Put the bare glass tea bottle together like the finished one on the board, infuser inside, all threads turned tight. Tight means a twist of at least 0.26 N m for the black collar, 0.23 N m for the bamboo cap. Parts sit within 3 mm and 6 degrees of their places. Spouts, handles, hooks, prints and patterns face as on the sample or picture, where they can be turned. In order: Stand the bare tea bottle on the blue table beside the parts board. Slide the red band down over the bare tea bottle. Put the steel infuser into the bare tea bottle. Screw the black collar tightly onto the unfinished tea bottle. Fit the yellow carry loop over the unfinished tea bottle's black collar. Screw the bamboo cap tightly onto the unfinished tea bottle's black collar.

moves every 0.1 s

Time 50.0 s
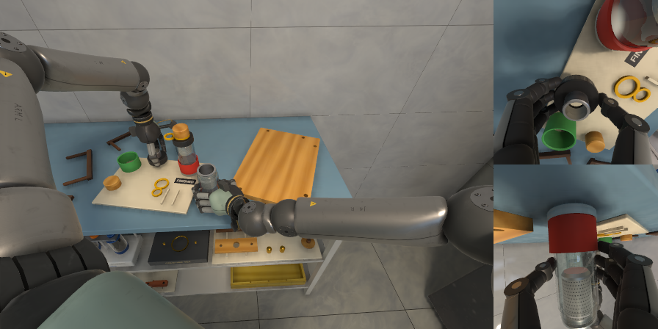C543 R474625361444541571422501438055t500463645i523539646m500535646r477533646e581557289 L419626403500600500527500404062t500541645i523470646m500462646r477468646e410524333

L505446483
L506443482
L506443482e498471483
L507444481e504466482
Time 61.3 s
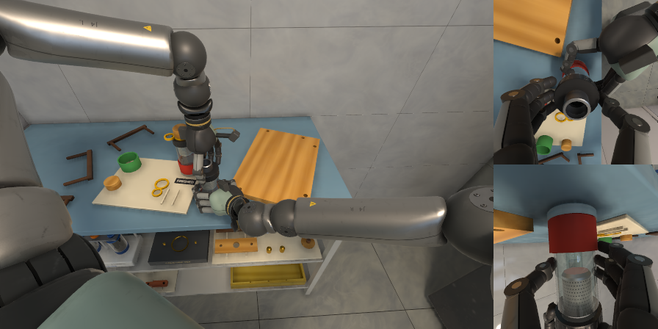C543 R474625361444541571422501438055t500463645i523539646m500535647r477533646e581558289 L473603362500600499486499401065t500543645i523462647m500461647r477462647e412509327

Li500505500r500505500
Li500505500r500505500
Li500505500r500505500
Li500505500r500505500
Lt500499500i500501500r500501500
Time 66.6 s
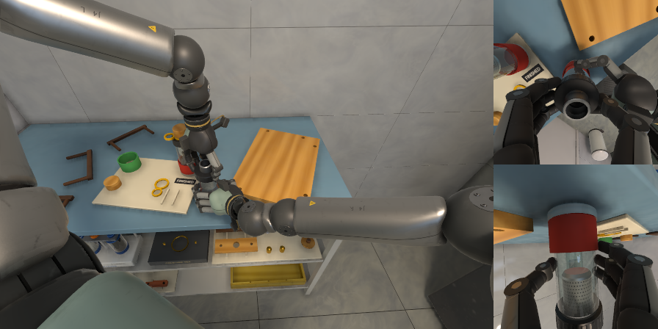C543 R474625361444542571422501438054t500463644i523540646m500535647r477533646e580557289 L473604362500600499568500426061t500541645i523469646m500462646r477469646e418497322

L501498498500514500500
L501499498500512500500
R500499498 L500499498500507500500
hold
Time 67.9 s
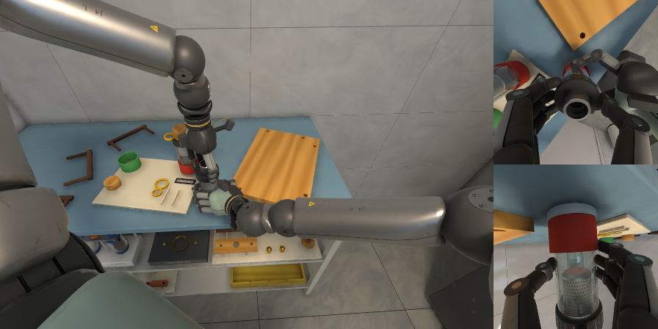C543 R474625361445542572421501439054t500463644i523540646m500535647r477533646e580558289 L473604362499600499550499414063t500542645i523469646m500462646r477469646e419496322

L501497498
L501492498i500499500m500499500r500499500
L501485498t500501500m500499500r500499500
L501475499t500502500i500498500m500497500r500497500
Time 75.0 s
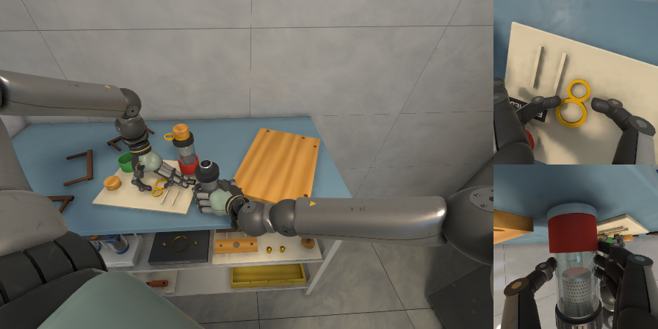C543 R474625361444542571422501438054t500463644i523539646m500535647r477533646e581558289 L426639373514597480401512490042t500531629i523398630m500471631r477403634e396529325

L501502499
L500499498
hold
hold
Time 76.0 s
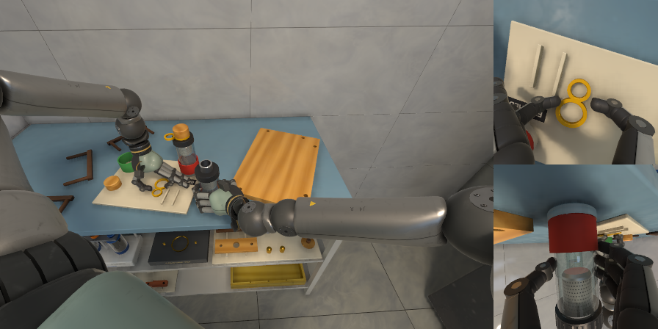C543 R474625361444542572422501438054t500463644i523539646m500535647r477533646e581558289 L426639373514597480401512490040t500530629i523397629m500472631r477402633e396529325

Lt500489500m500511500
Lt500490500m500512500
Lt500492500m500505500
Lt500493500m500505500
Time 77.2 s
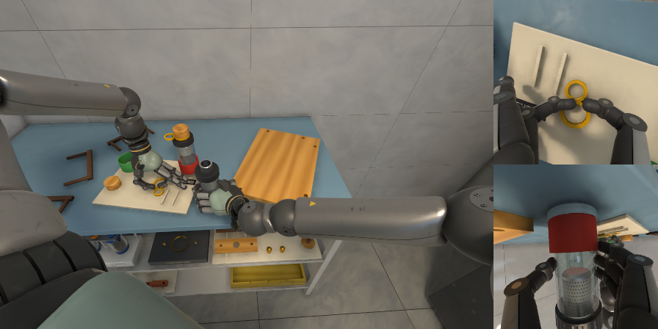C543 R474625361444542572422501438054t500463644i523539646m500535647r477533646e581558289 L426638373514597480401512490008t500518627i523405636m500493627r477407637e396529325

Lt500499501i500493494m500497502r500491492
Lt500499501i500496497m500495502r500495496
L500496499502499501500t500504501m500493501
L501494499504499502500t500507501m500489501
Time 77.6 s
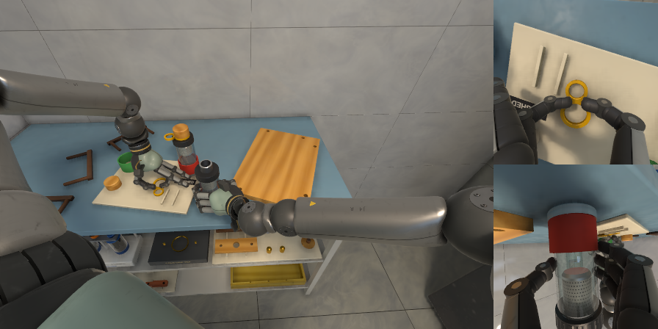C543 R474625361444542571422501438054t500463644i523539646m500535647r477533646e581558289 L426638373514597481401512489013t500517629i523397629m500486630r477397629e395529324

L501494499507498504500t500510500m500488500
L501496499510496506500t500510501m500490500
L501497499511496506500i500498498
L501497499510497505500
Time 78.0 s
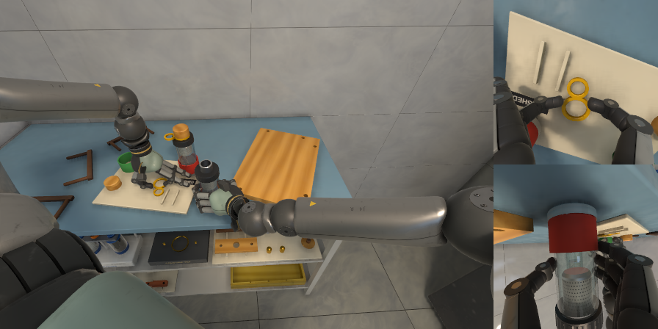C543 R474625361444542571422501438054t500463644i523539646m500535647r477533646e581558289 L427637374507600495401506486035t500527629i523399631m500474631r477397629e390530319

L501498499506498504500t500502500
hold
hold
hold
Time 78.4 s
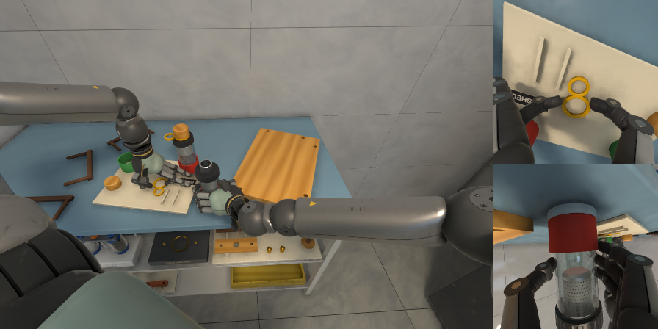C543 R474625361444542571422501438054t500463644i523539646m500535647r477533646e581558289 L427636374503600500401503484038t500529629i523399631m500473631r477397629e389531318

hold
L499499498501500499500
L499501498
L499502498
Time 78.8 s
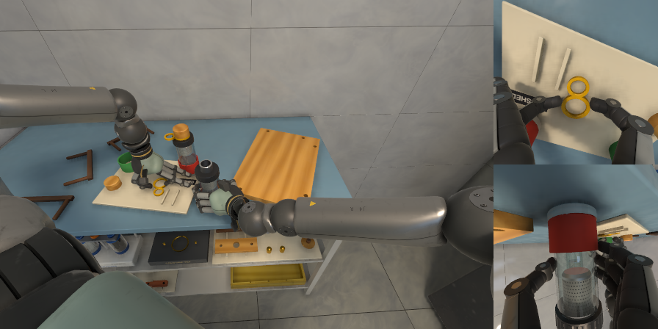C543 R474625361444542572422501438054t500463644i523539646m500535647r477533646e581558289 L427637374504600501401504485038t500529629i523399631m500473631r477397629e388532317

L499503499
L500504499
L500504498
L500503498
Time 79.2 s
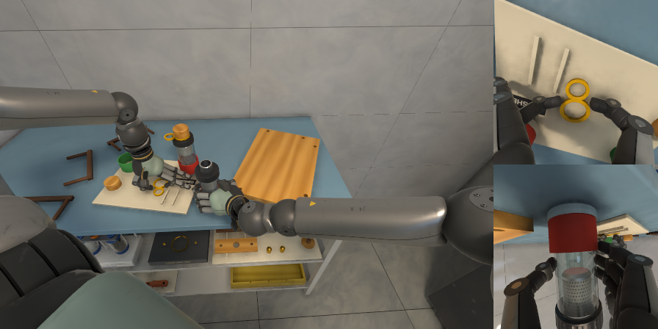C543 R474625361444542571422501438054t500463644i523539646m500535647r477533646e581558289 L426639374504600500401504485038t500529629i523399631m500473631r477397629e388533317

L500502499
L500502499
L500501498
L500499498
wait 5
Lt500498500i500498498m500501500
Lt500495500m500504500
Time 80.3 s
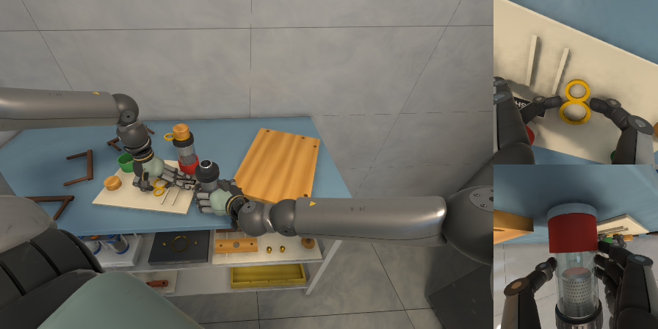C543 R474625361444542572422501438054t500463644i523539646m500535647r477533646e581558289 L426640374504600501401504485038t500529629i523399631m500473631r477397629e388533318

Rt500531492i500484498m500478494r500478493 Lt500492500m500507500
Lt500489500i500498498m500510500
Lt500490500m500511500
Lt500492500m500505500
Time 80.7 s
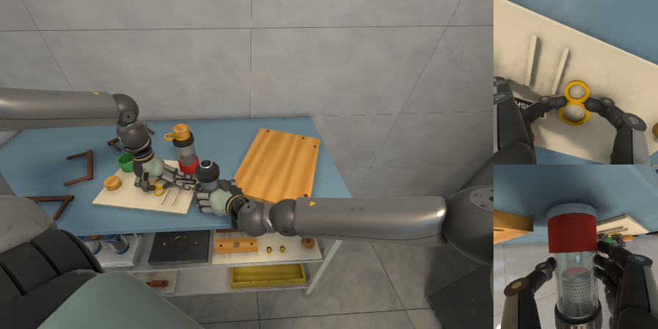C543 R474625361444542572422501438054t500462645i523539646m500534646r477532646e581558289 L426640374504600501401504485023t500521629i523400631m500480631r477397629e388533318

Lt500504500m500502499
Lt500503498i500499499m500506496r500502501
Lt500501497i500502502m500509495r500505504
Lt500499497i500506504m500507496r500506505
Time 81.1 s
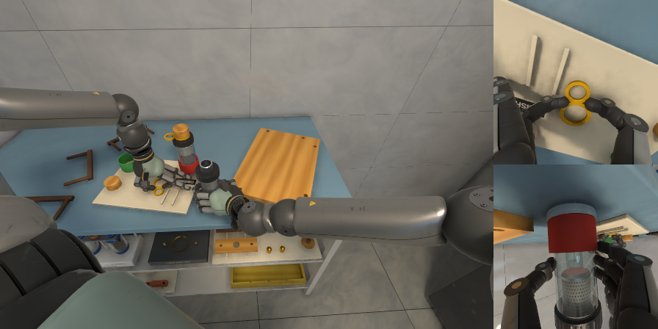C543 R474625361444542572422501438054t500462645i523539646m500534646r477532646e581557289 L427640374504600501401504485021t500522629i523400632m500483630r477399630e388533318

Lt500495498i500507505m500508498r500506505
L500496498t500494498i500507505m500507498r500506505
L500493498i500507504r500506505
L500489498t500493498i500507504m500508497r500507505
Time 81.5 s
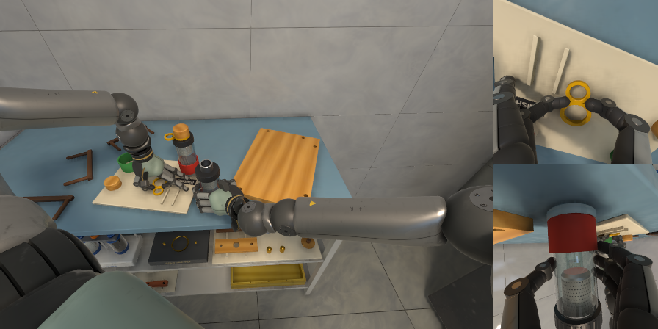C543 R474625361444542572422501438054t500462645i523539646m500534646r477532646e581557289 L426639374504600501401504485021t500522629i523409638m500484631r477406636e388533317

L500485499i500507504m500509496r500507504
L500488498t500495498i500507504m500507497r500504503
L500494498t500497499i500506503m500505498r500503502
Li500503501r500503501
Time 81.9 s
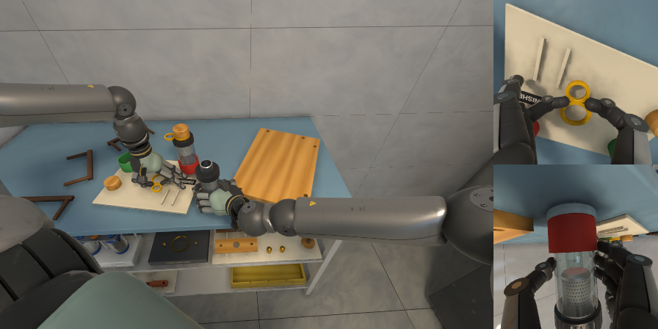C543 R474625361444542571422501438054t500462645i523539646m500534646r477532646e581557289 L426635374504600501401504485021t500522629i523417643m500483631r477411640e387532316

Li500499499r500498499
Lt500497498i500497498r500498498
L500494497500501500500i500496499r500500499
L499488496501503500500i500497499r500497497
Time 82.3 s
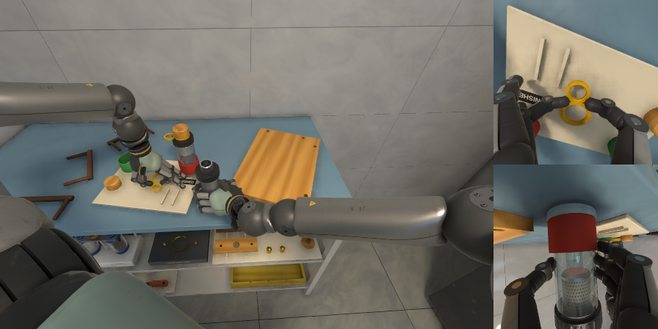C543 R474625361444542571422501438054t500462645i523539646m500534646r477532646e581557289 L426634374504600501401504486021t500522629i523415641m500484631r477415642e387531316

L496476493502507500500e497485490
L493463490502512500500e497473484
L493452487503516501500e498465478
L496449485503518500500m500505497
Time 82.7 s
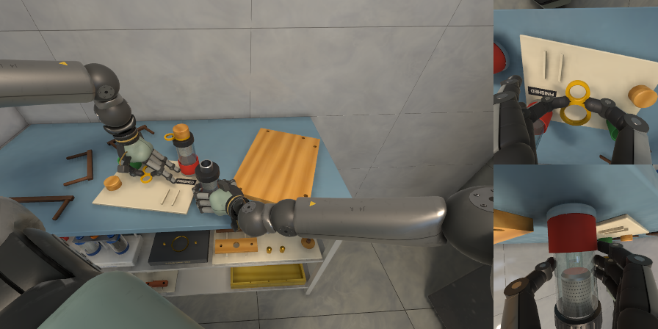C543 R474625361444542571422501438054t500462645i523539646m500534646r477532646e581557289 L424617370505600504400504505021t500522629i523414641m500484631r477412641e385521308

L507453485504523499500t500496498i500501500m500506497
L522461486505531499500i500503502m500507497r500496497
L536472487506536498500t500495498i500505502m500508496r500497498
L546482488506537497500i500505503r500498499
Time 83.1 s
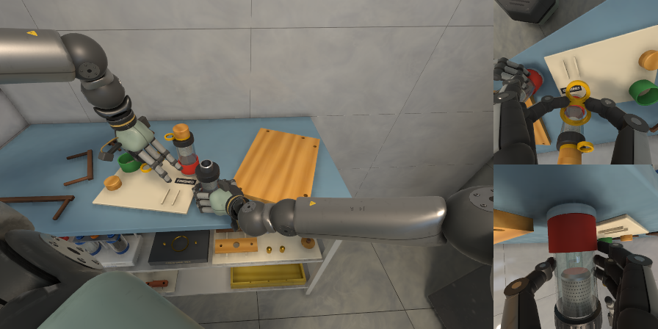C542 R474625361444542571422501438054t500462645i523539646m500534646r477532646e581558289 L433603365509599508411505545021t500522629i523416642m500484631r477413641e385511300

L550487488505537496500t500494497i500505502m500509495
L552489489504537495500m500510495
L550489490504535495500
L548490490503533494500i500501501
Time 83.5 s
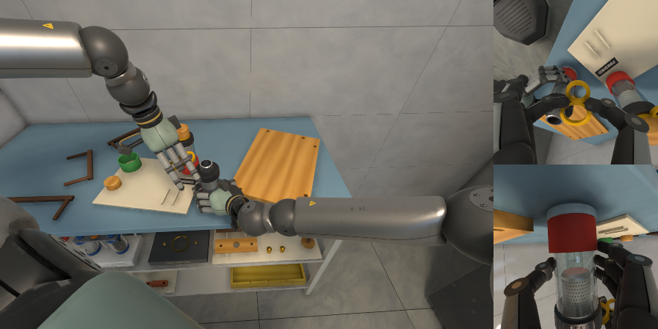C542 R474625361444542572422501438054t500462645i523539646m500534646r477532646e581558289 L457598361521598506454504588021t500522629i523422645m500484631r477411640e389509304

L536493492502526495500m500509495r500501500
L523496494501518496500m500510495
L512498496500509498500i500501500m500508496
Lt500496498m500506497r500504502
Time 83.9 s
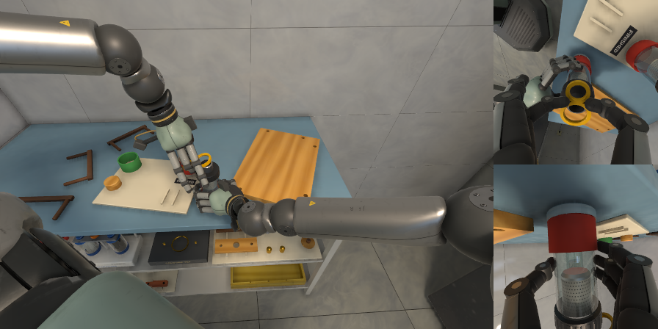C543 R474625361444542572422501438054t500462645i523539646m500534646r477532646e581557289 L466597359526597501476505597021t500522629i523422645m500484631r477412640e392507308

Lt500497499i500497498m500505498
L500499499i500494497
Li500493497r500501500
L500501499501500499500t500497498
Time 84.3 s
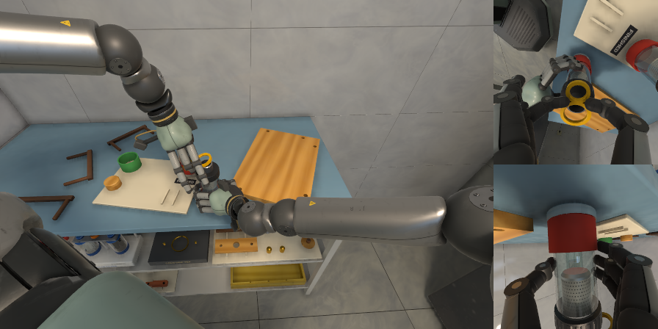C542 R474625361444542571422501438054t500462645i523539646m500534646r477532646e581557289 L466597359526596501475505597021t500522629i523418643m500484631r477416642e393507308

L500503500
L500504500i500498499r500498499
L500504499
L501503499
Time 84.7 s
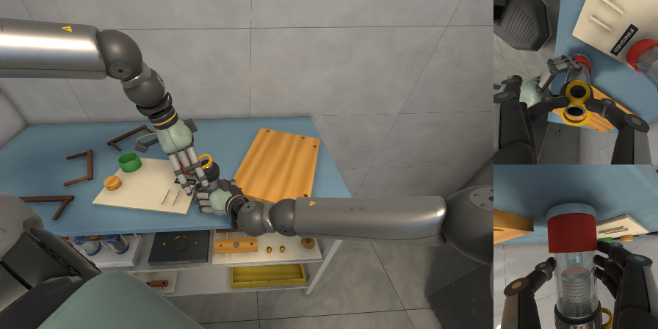C543 R474625361444542571422501438054t500462645i523539646m500534646r477532646e581557289 L466599359527596502475505597021t500522629i523414641m500484631r477414641e392509308

L502502499
L503500499
L504499499500500501500
L504499499500500502500
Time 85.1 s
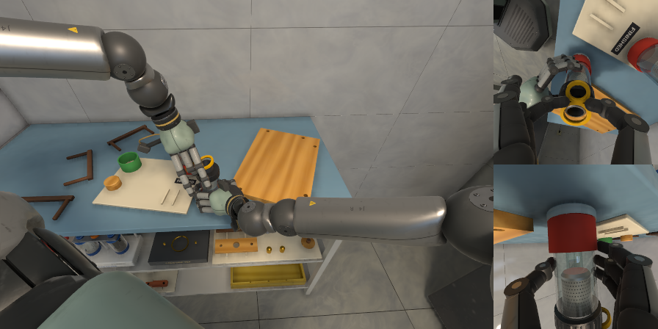C542 R474625361444542572422501438054t500462645i523539646m500534646r477532646e581558289 L468600359526596502475505597021t500522629i523414641m500484631r477414641e393508309

L503498500499500506500
L501497500498499511500
L501498499497499513500
L501498498497500513500
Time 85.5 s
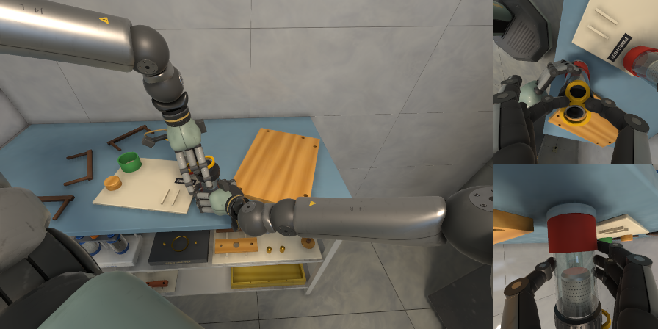C542 R474625361444542572422501438054t500462645i523539646m500534646r477532646e580558289 L467599360511599498474504596021t500522629i523414641m500484631r477414641e404500314

L500500498497500511500
L500502498498500508500
L499503499499500505500
L499504499
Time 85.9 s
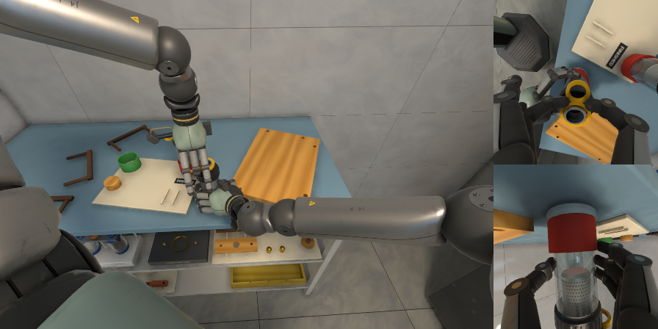C543 R474625361444542572422501438054t500462645i523539646m500534646r477532646e580557289 L467601360500600496474504596021t500522629i523414641m500484631r477414641e414495317

L500504499500500500500
L500504498t500497499
L500504498
L500504498m500505497
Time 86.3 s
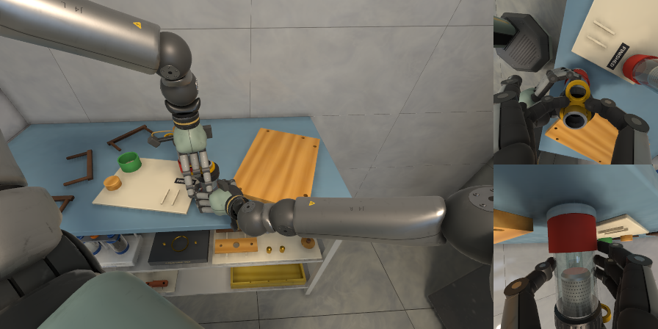C543 R474625361444542571422501438054t500462645i523539646m500534646r477532646e580557289 L467603359500600495474505596021t500522629i523414641m500484631r477414641e414495318

L500503499
hold
Lm500506497
Lt500496499i500502501m500507497r500503501
Rt500533491i500486498m500480495r500480494 Li500503501m500506497r500504502
Lt500498499i500501500m500503499r500501501
L500499499t500501500i500499499m500500501r500498499
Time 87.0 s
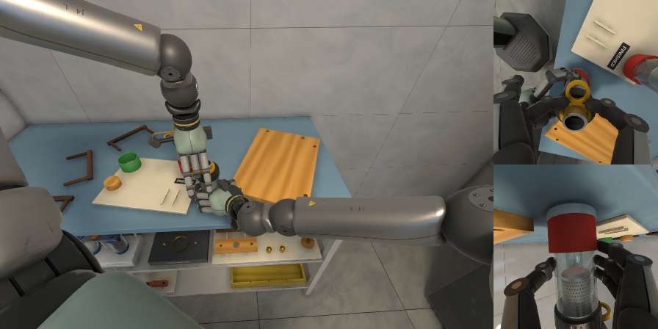C542 R474625361444542572422501438054t500462645i523539646m500534646r477532646e580558289 L467603360500600495474504596021t500522629i523416642m500483631r477417642e414496319

L500496499m500499500
L500492498t500502500
L500483498t500502500i500499500m500498500
L501476498t500503500i500494497m500495500r500494496e495499496
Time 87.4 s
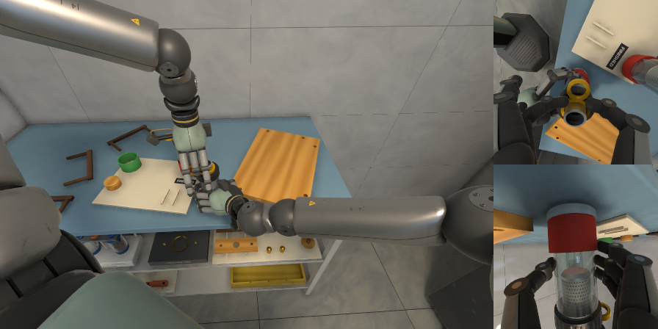C543 R474625361444542572422501438054t500462645i523539646m500534646r477532646e580557289 L467600359500600495474505596023t500523629i523415641m500482631r477414641e414494317

L501476499t500506500i500490494m500492500r500490493e495501497
L501481499t500509500i500488492m500490499r500487491
L500489499t500506500i500489492r500489492
Li500492494m500495500r500492494
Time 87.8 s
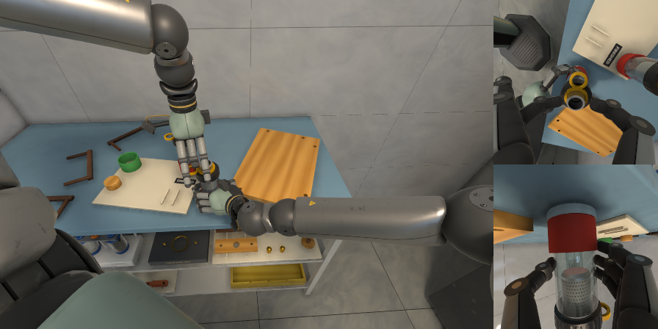C542 R474625361444542572422501438054t500462645i523539646m500534646r477532646e580557289 L467592360500600495474504596039t500530629i523402634m500473630r477403633e412494315

hold
L501499498i500497498r500497498
Li500498498
Lt500503505i500501501m500496504r500502502
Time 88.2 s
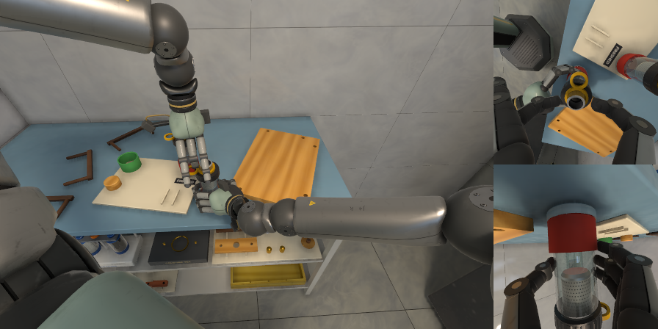C543 R474625361444542572422501438054t500462645i523539646m500534646r477532646e580557289 L467592359500600495474505596042t500531629i523399630m500471631r477397629e413494315

Lt500514513i500509507m500484512r500511508
L500499499t500530517i500520513m500468516r500518513
Lt500537513i500521513m500465512r500522514
Li500520510m500471504r500520510
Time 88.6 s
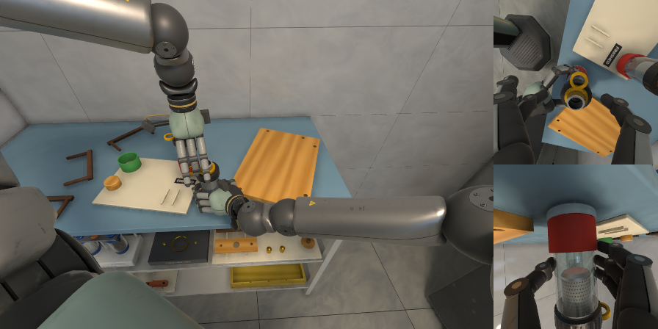C543 R474625361444542572422501438054t500462645i523539646m500534646r477532646e580557289 L467592360500600495474504596095t500555645i523414641m500442647r477412640e412494315

Lt500518500r500514506
Lt500510498m500493499
Lm500497500r500502501
Lt500501499i500503500m500502500r500502500
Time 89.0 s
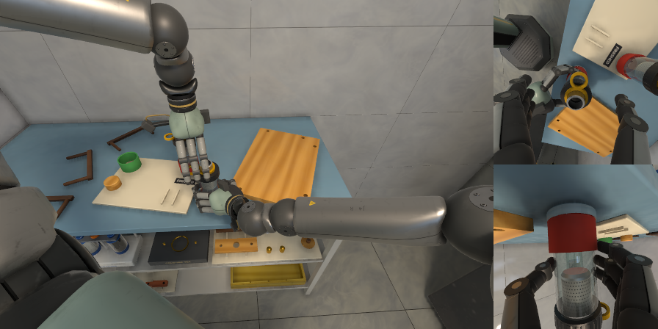C543 R474625361444542572422501438054t500462645i523539646m500534646r477532646e580557289 L467592360500600495474504596126t500573646i523426646m500427646r477426646e412494315

L499493499t500496499i500506500m500506500r500505500
L496487499t500492500i500508500m500510500r500509500
L483491502500499500500t500490500i500510500m500510500r500510500
L468502505500497500500t500489500i500510500m500511500r500511500
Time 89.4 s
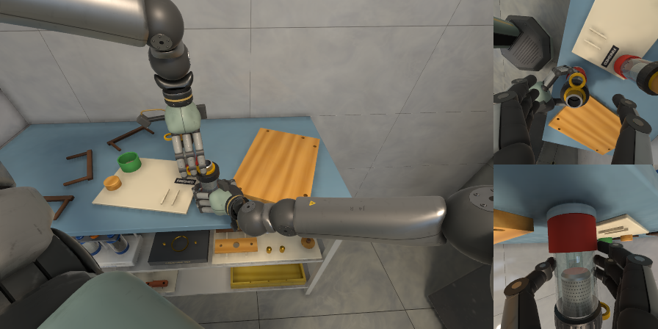C542 R474625361444542572422501438054t500462645i523539646m500534646r477532646e580557289 L463589360500600495473504596114t500568645i523434646m500436647r477435647e410493313

L459513508501496500500t500491500i500511500m500511500r500511500
L455519509501495501500t500493500i500511500m500511500r500511500
L455520509501495501500t500494499i500512500m500511500r500511500
L455520509501496501500t500494499i500512500m500512500r500512500
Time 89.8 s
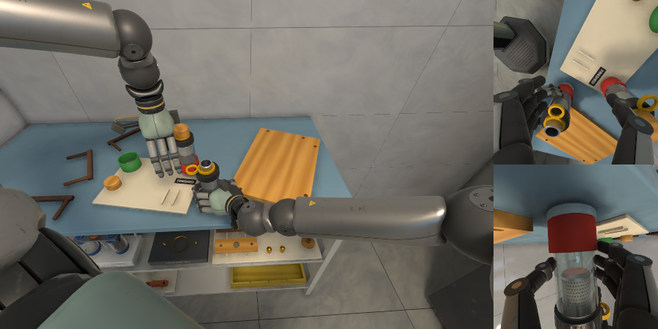C543 R474625361444542571422501438054t500462645i523539646m500534646r477532646e581557289 L445596364501600496467504594092t500558645i523448646m500449647r477448647e401500310

L454520509501496501500t500493499i500512500m500512500r500512500
L455520509501496501500t500492500i500511500m500505500r500511500
L454521509501495500500t500491500i500505500m500505500r500505500
L455520509501495501500t500490500i500504500m500504500r500504500
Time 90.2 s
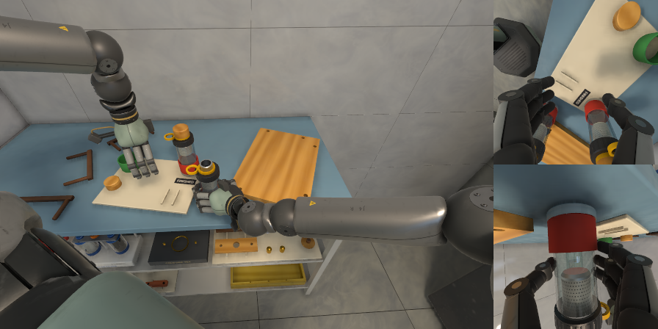C543 R474625361444542571422501438054t500462645i523539646m500534646r477532646e581557289 L425606369501600497461503592075t500551645i523460646m500458647r477460647e392507307

L454520508501496501500t500490500
L455520508501496501500t500499500i500502500m500501500
L455520509501496501500t500490499i500508499m500507499r500508499
L455521509501496501500t500498500i500501500m500501500r500501500
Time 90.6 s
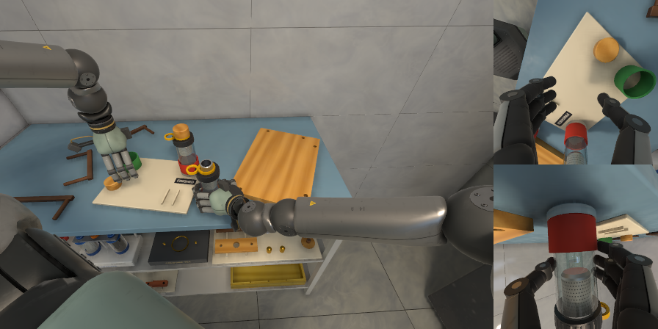C542 R474625361444542572422501438054t500462645i523539646m500534646r477532646e581557289 L407614373501600498456502590065t500544645i523462646m500461647r477461647e389513307

L455520509501495501500t500499500
L457519508501495501500t500499500
L468516506
L483514502501499500500t500498500
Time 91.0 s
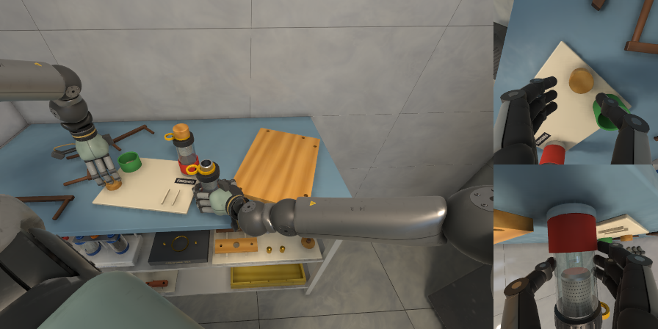C543 R474625361444542571422501438054t500462645i523539646m500534646r477532646e581557289 L387624377500600499450501587061t500541645i523463646m500463647r477463647e387519309

L494507500
L499502499
hold
hold
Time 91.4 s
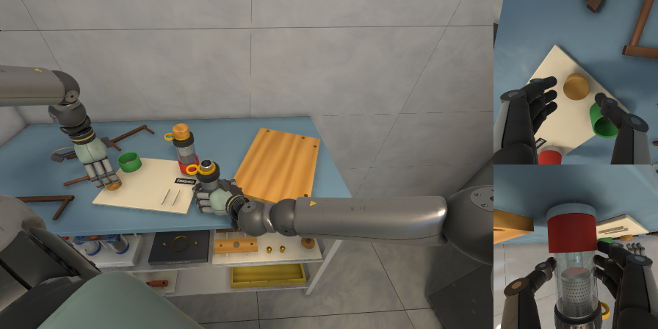C543 R474625361444542572422501438054t500462645i523539646m500534646r477532646e581557289 L385626378500600499450501586060t500540645i523463646m500463647r477463647e386520310

L500506498501499501500
L500513498
L500516499
L500514499t500498500i500502500m500502500r500502500
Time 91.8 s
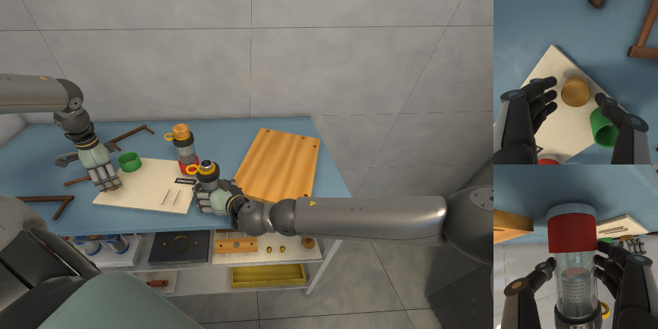C543 R474625361444542572422501438054t500462645i523539646m500534646r477532646e581557289 L385632378500600500449500586059t500540645i523463646m500463647r477463647e386523310

L501509498t500495500i500505500m500505500r500505500
Lt500491500i500508500m500509500r500509500
Lt500489500i500511500m500511500r500511500
Lt500488500i500512500m500512500r500512500
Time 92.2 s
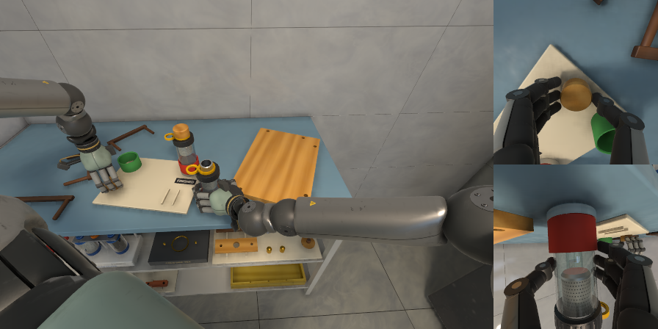C543 R474625361444542572422501438054t500462645i523539646m500534646r477532646e581557289 L385634378500600500449500586046t500533645i523471646m500469647r477471647e386525311

Lt500501500i500512500m500500499r500512500
Li500512500m500500499r500512500
L500499498t500493498i500501499m500505498r500501499
Lt500478494i500503498m500512498r500503498
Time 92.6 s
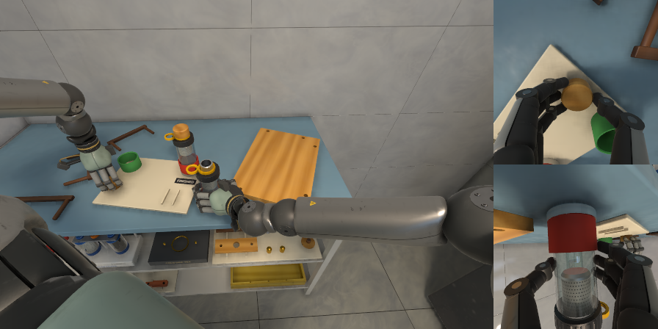C543 R474625361444542572422501438054t500462645i523539646m500534646r477532646e581557289 L385634378500600500449500586046t500534645i523480646m500470646r477480647e386525311

Lt500466488i500508496m500517496r500508496
L501497498t500466487i500512495m500519495r500512495
L502491498i500514495m500522494r500514495
L506483497500498500500t500470488m500524494r500515495
